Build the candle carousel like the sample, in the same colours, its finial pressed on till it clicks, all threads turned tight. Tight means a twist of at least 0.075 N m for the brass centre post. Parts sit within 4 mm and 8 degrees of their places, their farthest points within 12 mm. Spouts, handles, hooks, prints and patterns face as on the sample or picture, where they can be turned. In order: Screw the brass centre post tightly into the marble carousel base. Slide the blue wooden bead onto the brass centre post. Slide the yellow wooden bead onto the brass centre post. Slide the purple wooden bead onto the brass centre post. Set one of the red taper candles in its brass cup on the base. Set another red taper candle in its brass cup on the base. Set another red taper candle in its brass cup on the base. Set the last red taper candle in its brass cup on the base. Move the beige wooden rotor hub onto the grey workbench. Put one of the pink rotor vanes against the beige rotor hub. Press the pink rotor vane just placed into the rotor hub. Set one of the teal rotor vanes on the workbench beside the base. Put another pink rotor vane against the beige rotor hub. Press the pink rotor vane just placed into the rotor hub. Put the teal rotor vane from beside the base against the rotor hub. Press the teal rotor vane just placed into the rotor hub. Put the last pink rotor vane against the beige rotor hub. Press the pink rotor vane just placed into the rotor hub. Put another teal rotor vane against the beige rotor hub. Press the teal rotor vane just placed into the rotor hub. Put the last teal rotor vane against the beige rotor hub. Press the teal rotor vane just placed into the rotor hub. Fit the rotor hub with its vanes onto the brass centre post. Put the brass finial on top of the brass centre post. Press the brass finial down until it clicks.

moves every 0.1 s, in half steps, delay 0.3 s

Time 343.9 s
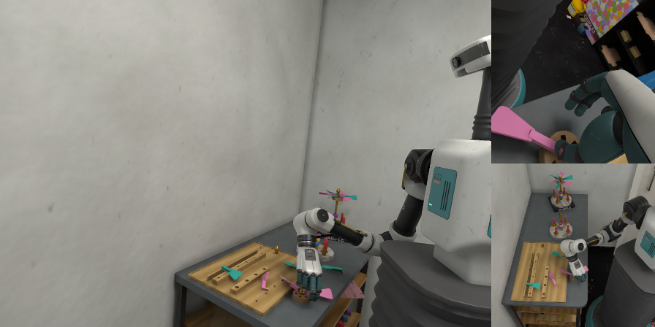C506 R566624468499600503503503400040t515520624i524574625m506575626r490541566l478539560e639589488

R499456498496508501500t500505500
R501450497498510501500t500506499i500496500
R499458496498508501500t500506499i500496500m500495499
R499470496498508501500i500496500m500496500
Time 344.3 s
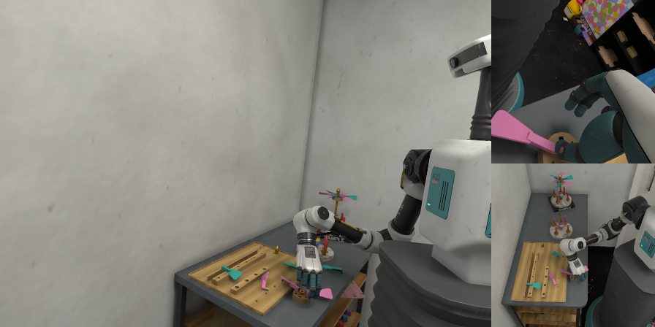C506 R567620468500600501500501400036t515522625i524572625m506572626r490541566l478539560e640587491

Ri500496500
R499494498t501502500i500499500m500498500
Rt500500501i500498500m501500500
Rt500503500m500498499
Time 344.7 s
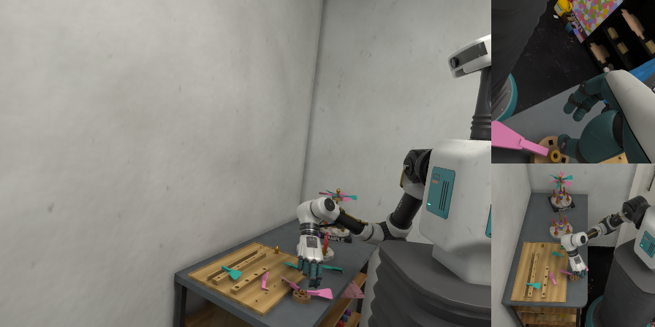C506 R567613468500600500494500400024t515528624i524567625m506566625r490541566l478539560e641583499

Rt500499500i500499500m500501500 B500500499
B500500490
Rm500501500 B500500473
B499501456
B499501444
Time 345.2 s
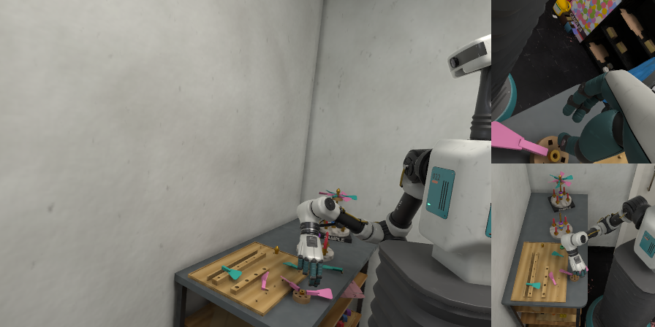C506 R567613468500600500494500400020t515530624i524565625m506564625r490541566l478539560e641582500

B499501438
B499500439
B499500447
B499500463
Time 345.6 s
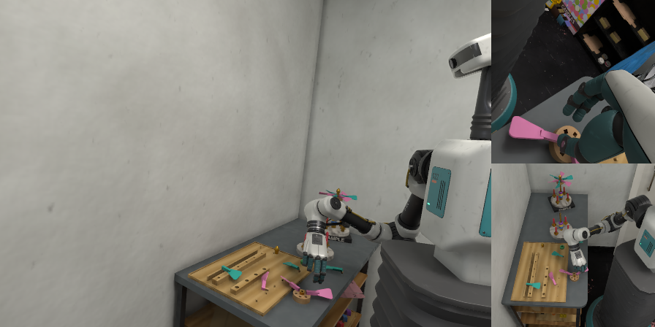C506 R574613475500600500482500402023t515528624i524565625m506565625r490541566l478539560e652582498

B499501481
hold
hold
hold
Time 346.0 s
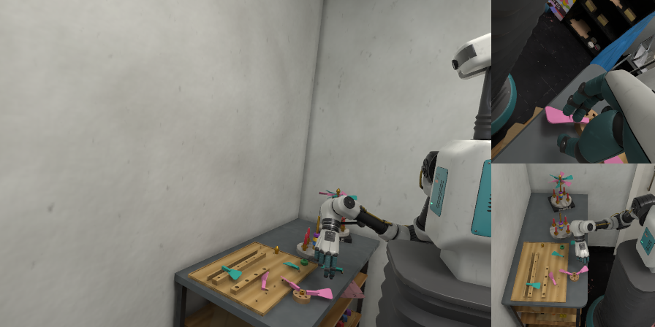C506 R586613484499600500467500405023t515528624i524565625m506565625r490541566l478539560e666582494

hold
hold
hold
R503494505499502498500
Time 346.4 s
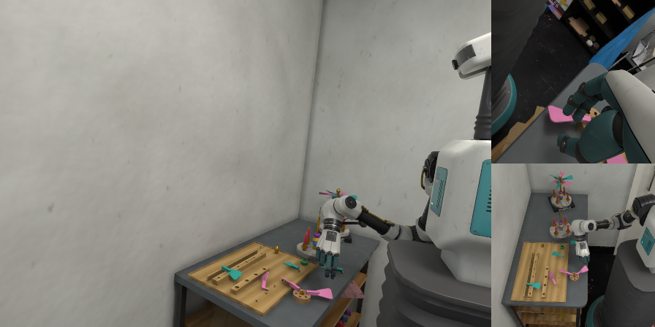C506 R586613484499600500466500406023t515528624i524565625m506565625r490541566l478539560e667582494

R508490516499504498500
R516488535499508496500
R524488551497512492500
R534492566496514491500
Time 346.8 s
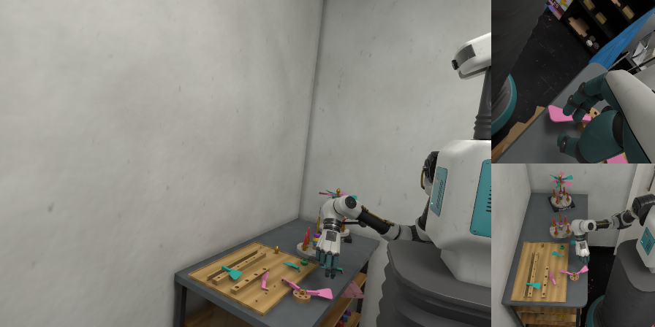C506 R586613484500600499466499406023t515528624i524565625m506565625r490541566l478539560e667581495

R539494578496516491500
R541500585495518489500
R542508587493520490500
R541518588493520490500
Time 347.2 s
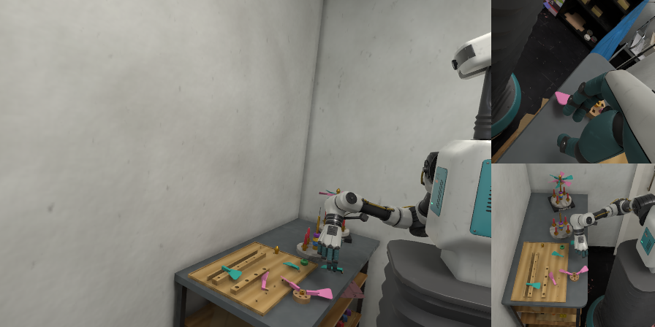C506 R592611495505600498459500409023t515528624i524565625m506565625r490541566l478539560e675564512

R539524585495518489500
R534528571495516492500
R530528557496514493500
R521522539497510495500
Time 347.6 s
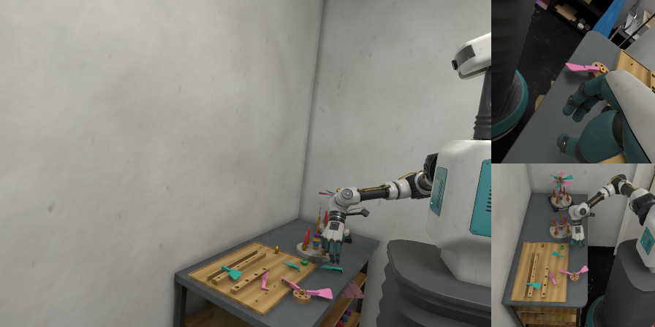C506 R601613513511599492447500415023t515528624i524565625m506565625r490541566l478539560e678535527

R511514521499506496500
R504508509
R501502502
R499498498499500498500
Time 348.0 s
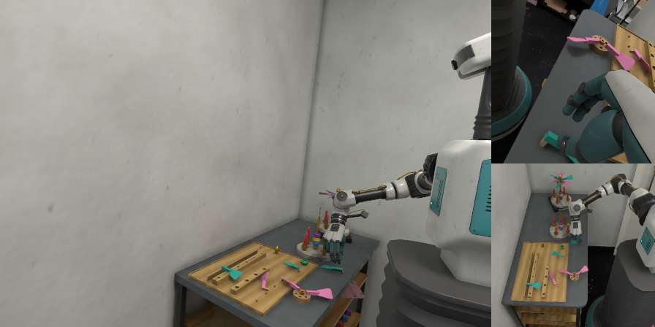C506 R607619526515598487438499421023t515528624i524565625m506565625r490541566l478539560e678536527

hold
R499496498500500500500
hold
hold
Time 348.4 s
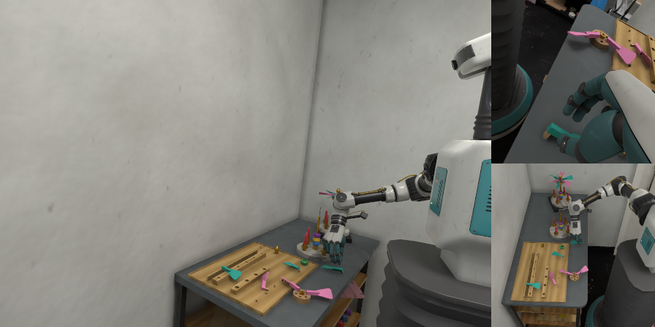C506 R608620527517598487437500422023t515528624i524565625m506565625r490541566l478539560e678539526

R501508497
R501518497
R501530497
R501536497t500501500
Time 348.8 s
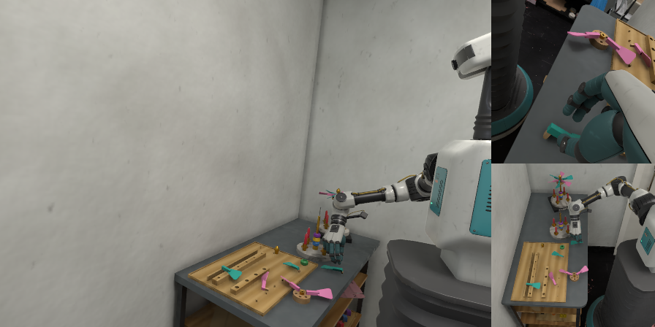C506 R608620527517598486437500422023t515528624i524565625m506565625r490541566l478539560e678539526

R501530497t500505499i500498499m500498499l501500499
R501518497t500503500i500497500m500497500l501500500
R499506498t500503500i500499500m500499500
Rt501506499i500498500m500498500r500500498l500500498
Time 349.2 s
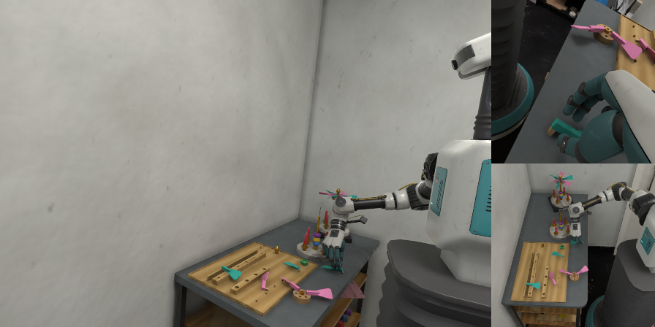C506 R609626527516598486437500422023t515528624i524565625m506565625r490541566l478539560e678548522

R499498498t500501500i500501500m501500500r500499500l500499500
Rt500504499i500498500m500498500r500500499l500500499
Rt499501501i500497501m500496501r500500501l500500501
Rr500500501
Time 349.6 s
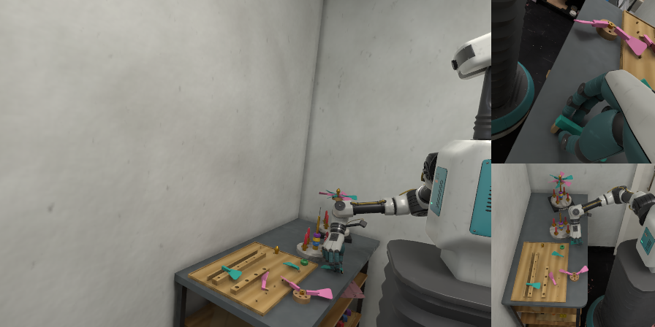C506 R609629527517598486437500422016t515532624i524563625m506563625r490541565l479539559e678552520

Rt500502501i500495500m500495500
Rt500498500i500493499m500494499
Rm500499500
Rt500504499i500499500m500499500
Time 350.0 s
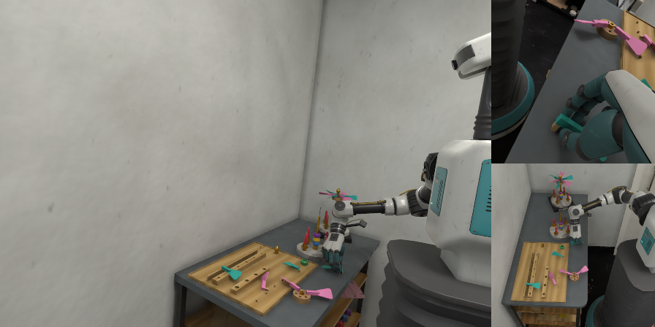C506 R609629527517598486437500422011t515535624i524561626m506560626r490540565l478539559e678552520

Rt501511497i499500499m500498498r500500499l501500499
Rt501516496i499498499m500495498r500500497l501500497
Rt501512496
Rt501510497i499495498m499495498r500500497
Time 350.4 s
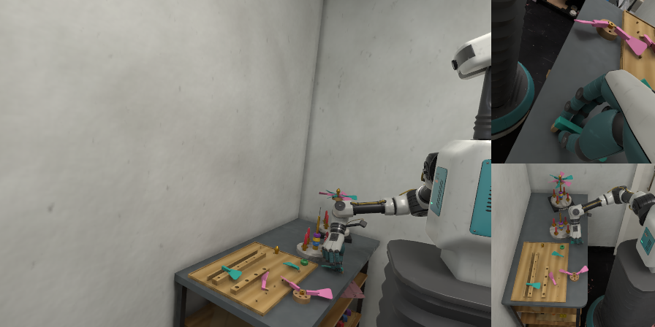C506 R609629527517598486437500422009t515532625i524556625m506557626r490540566l478539559e678552520

Rr500500497l501500498
Rl501501498
Rr500500497l500500498
Rr500500497l500500498
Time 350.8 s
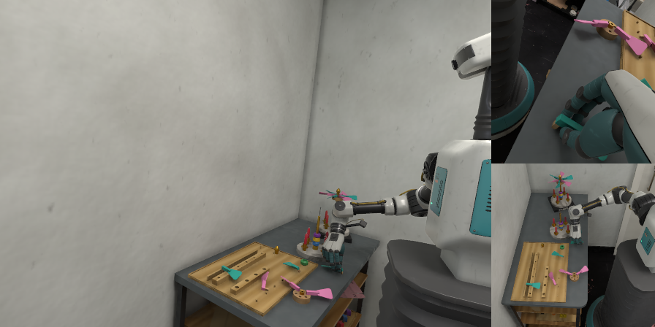C506 R609629527517598486437500422006t515537624i524558625m507558626r490540563l479539556e678552520

hold
R499494498t500510497r500501498l500501498
R499488498500498500500
R499470498500494500500
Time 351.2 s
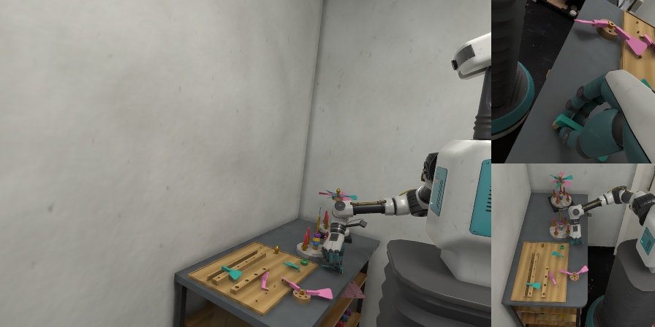C506 R609629527517598486437500422006t515536624i523558625m506557625r490540560l479539554e678552520

R499450498500488500500r500501499l500501499
R499434498500482500500
R498428497500480500500
R498438497500482500500r499501499l500501499
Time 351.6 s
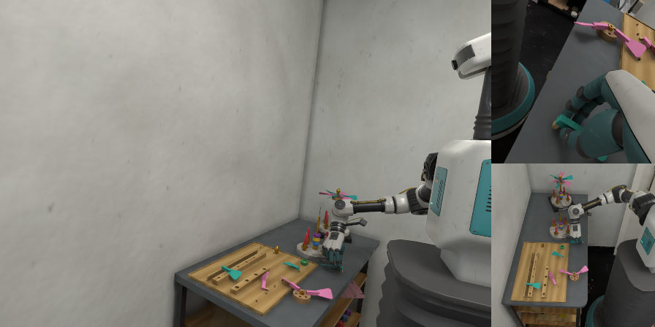C506 R609627527517598487439500421006t515536624i523557625m506557625r490540558l479540552e678549521

R499458498500486500500
R501478497
Rr500502499
hold
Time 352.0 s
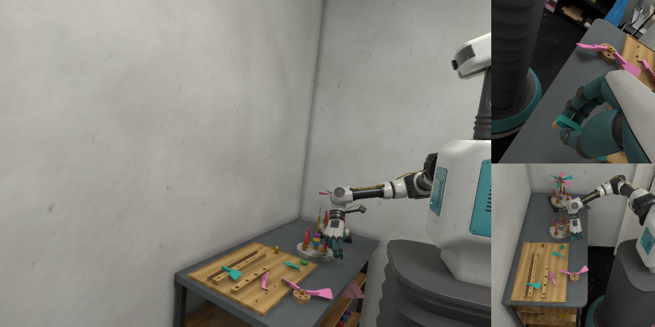C506 R609613527518598490450500414006t515536624i523557625m506557625r490541557l478541551e677536528

hold
hold
B500500501
B500500510
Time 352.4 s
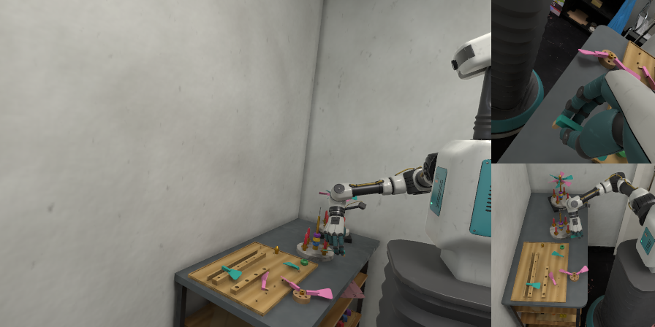C506 R609611527518598490452500412006t515536624i523557625m506557625r490543556l478542551e676533528

B501500526
B502500544
B502499556
B502499563
B502499562
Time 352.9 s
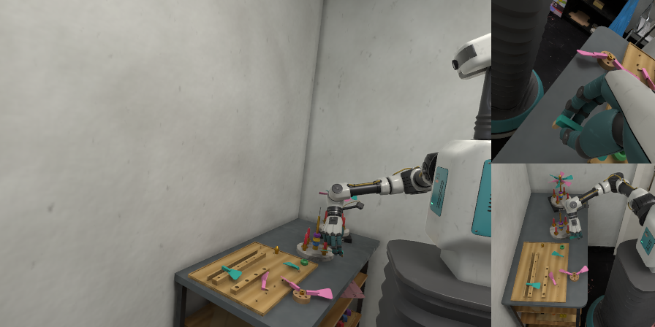C506 R605611526518598490455500411006t515536624i523557625m506557625r490543556l478542551e672533530

B502500556
B502500542
B501500524
hold
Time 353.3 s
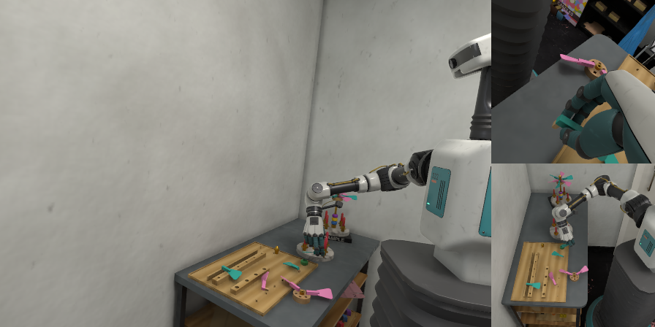C506 R584611520520598494472500404006t515536624i523557625m506557625r490543556l478542551e650533535

hold
hold
hold
hold
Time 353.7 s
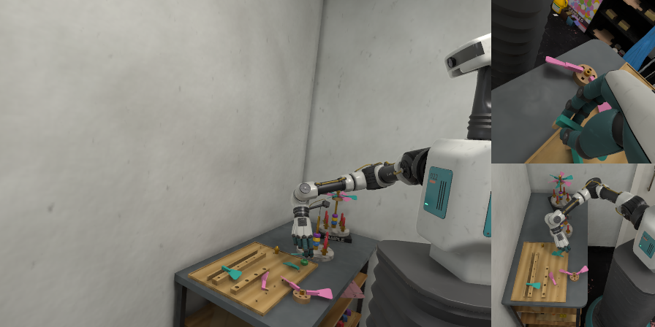C506 R574611515521598496480500402006t515536624i523557625m506557625r490543556l478542551e639533536

hold
R495492489498498501500
R490488478498496504500
R480486458495492508500
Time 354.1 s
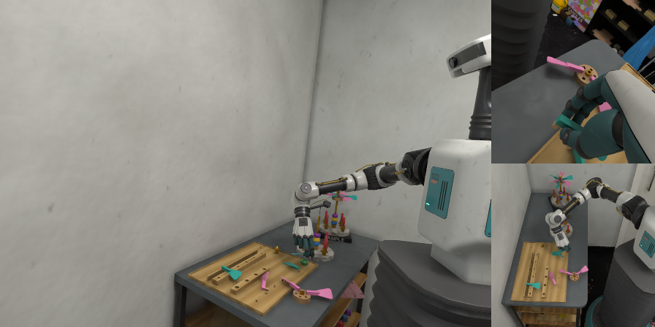C506 R575611515520598496480500402006t515536624i523557625m506557625r490543556l478542551e639533536

R470486439492490510500
R460490421489486512500
R455496410490484514500
R452506405488484515500t499510496i500496499
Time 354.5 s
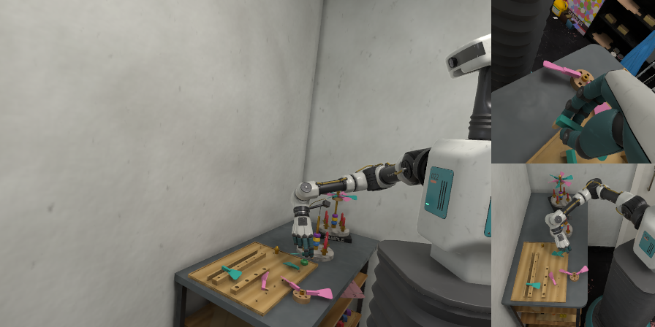C506 R572610511518598494483497402006t515536624i523557625m506557625r490543556l478542551e639536535

R450516406485484514500
R456528414487486513500
R463536424489488512500
R473538444491490508500
